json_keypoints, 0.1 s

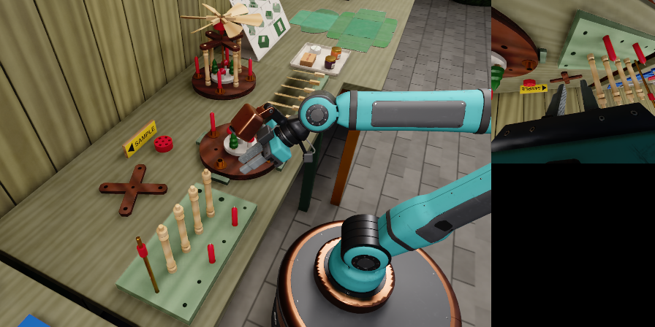R 351 220 141, 51 54 -67, -73 68 0, 28. Camera -76 694 742, 49 -54 -68, -75 -67 0
{"arm": {"points": [289.8, 154.5, 220.7, 368.5, 203.3, 140.6, 333.5, 235.9, 140.5]}}

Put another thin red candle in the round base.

{"arm": {"points": [269.2, 187.0, 217.0, 348.6, 232.3, 135.7, 314.8, 266.2, 135.7]}}
